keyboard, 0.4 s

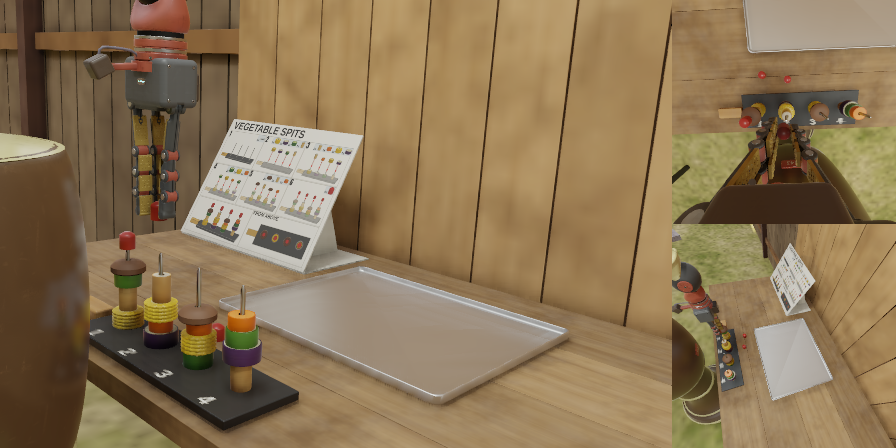R -218 165 850, -1 100 1, 72 1 -70, 20. Base. Camera 372, 1 21 98, 100 -5 0

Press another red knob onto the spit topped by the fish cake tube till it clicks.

> d1 s1 x8
